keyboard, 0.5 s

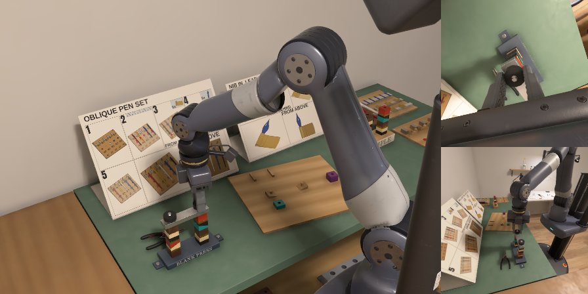R -85 736 947, 1 100 0, 28 0 -96, 29. Base. Camera 876, -2 52 85, 100 4 0

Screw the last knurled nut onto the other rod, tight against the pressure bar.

> e12 x29
